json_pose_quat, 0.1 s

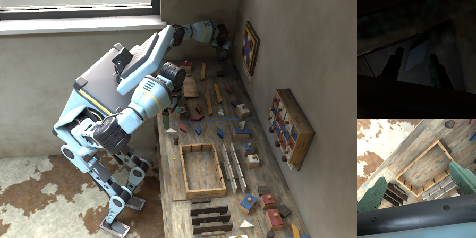R 418 -108 313, 0 0 -100, 0 100 0, 110. L 342 860 40, 0 30 -95, 100 -3 0, 45. Base. Camera 816 -1014 1211, -28 68 -68, 92 40 2
{"right": {"position": [0.418, -0.108, 0.313], "rotation": [0.000, 0.000, -1.000, 0.000], "gripper": 0.110}, "left": {"position": [0.342, 0.860, 0.040], "rotation": [0.107, -0.708, -0.690, -0.106], "gripper": 0.045}, "base": [0.000, 0.000, 0.000]}

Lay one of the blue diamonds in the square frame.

{"right": {"position": [0.419, -0.108, 0.313]}, "left": {"position": [0.343, 0.863, 0.030], "rotation": [0.109, -0.711, -0.686, -0.109]}}
